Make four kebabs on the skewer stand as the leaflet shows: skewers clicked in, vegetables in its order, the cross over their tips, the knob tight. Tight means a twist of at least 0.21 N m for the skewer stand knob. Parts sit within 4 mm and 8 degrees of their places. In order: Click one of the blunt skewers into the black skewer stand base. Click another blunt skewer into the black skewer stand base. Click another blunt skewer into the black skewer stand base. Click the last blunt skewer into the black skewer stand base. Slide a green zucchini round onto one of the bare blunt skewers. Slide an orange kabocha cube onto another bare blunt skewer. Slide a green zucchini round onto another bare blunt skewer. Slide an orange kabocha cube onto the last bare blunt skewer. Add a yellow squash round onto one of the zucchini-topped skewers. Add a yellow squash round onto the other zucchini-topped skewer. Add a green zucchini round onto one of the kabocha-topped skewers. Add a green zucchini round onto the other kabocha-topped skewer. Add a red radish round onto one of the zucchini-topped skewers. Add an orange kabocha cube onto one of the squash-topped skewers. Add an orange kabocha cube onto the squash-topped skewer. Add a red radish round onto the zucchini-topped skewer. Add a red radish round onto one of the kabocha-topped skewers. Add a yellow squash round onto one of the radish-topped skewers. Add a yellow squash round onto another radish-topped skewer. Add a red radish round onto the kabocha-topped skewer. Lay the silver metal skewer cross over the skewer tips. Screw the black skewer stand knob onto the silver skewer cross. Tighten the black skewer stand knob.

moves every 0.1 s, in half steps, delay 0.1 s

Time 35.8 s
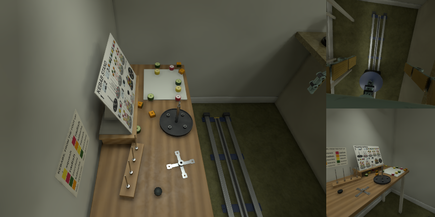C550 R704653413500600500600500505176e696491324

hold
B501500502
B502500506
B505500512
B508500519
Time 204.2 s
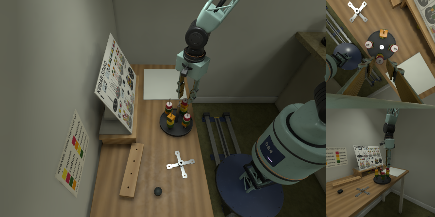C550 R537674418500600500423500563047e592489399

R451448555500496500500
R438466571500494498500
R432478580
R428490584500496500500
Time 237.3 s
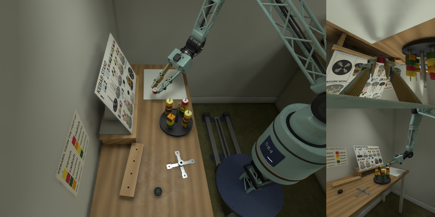C550 R502690449440547435574500432030e580541474

R526476511518466486500
R524476511518466488500
R524476511520464488500
R526476513520464490500
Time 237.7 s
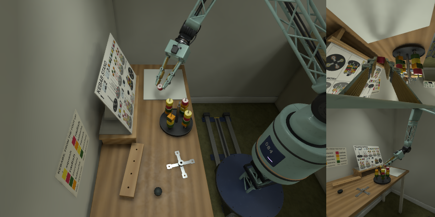C550 R508685451461559430588500452030e581533469

R526474511520464490500
R524474509520466492500
R524474509520464492500
R526472509520464494500
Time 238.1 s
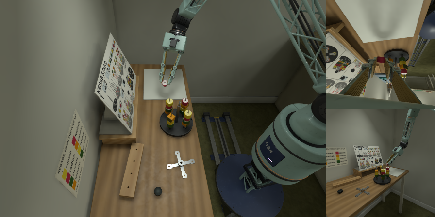C550 R513680454482571432597501475030e581527462

R524472509518464496500
R526472509518464498500
R526472509518462498500
R526470507516462498500
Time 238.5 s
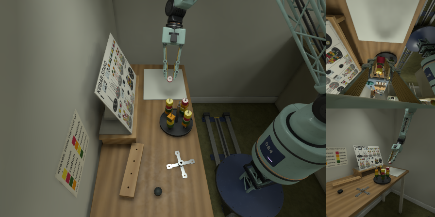C550 R518675456497579438600501496030e581521454

R528468507514460498500
R528468505512460500500
R526468505510460500500
R528466505506460498500
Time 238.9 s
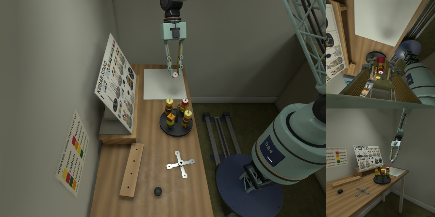C550 R525667457513585449596501527030e581516447

R528466503504460498500
R528464499500460498500
R528464497498460496500
R524466495496460494500
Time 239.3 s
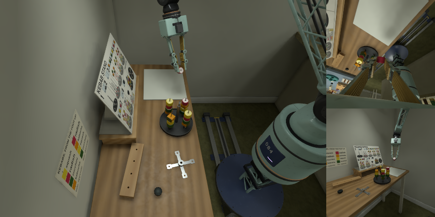C550 R531660458526586456585501553030e582511441

R524466491494460492500
R524466489494460490500
R524466487492460488500
R520468484492462484500
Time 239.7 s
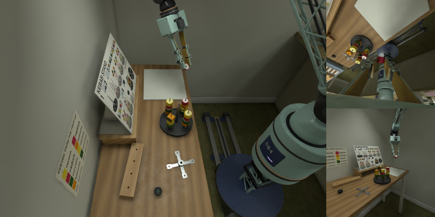C550 R536654457538584462570501572030e580510436

R518468482490464482500
R513472476490464482500
R513474474492464480500
R509478470491464478500
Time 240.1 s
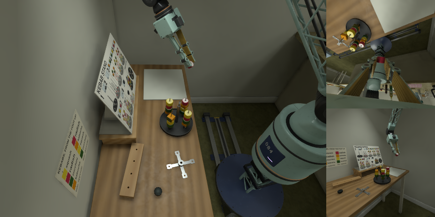C550 R540646452557577470545501589030e575511430

R505482468491464478500
R501486466493466478500
R499490464495466476500
R495494462497466476500
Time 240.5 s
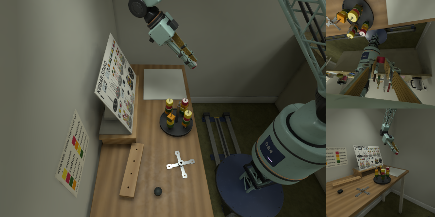C550 R542642445573566483522500598030e567514422

R493498462497466476500
R493498462499466476500
R493500464499466478500
R489504464501466478500
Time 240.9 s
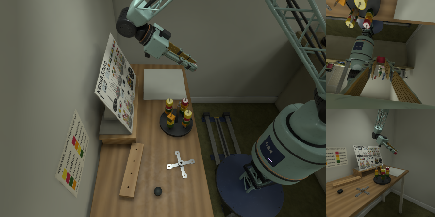C550 R540642438584554502497500600030e557520410

R489506464504466480500
R487508464504466480500
R487508464504466482500
R485510464506466484500
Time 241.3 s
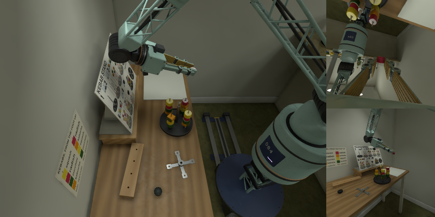C550 R538643431588542522476500597030e548526396

R485512464508464486500
R483512464506464488500
R485514464506462490500
R483516466506462492500
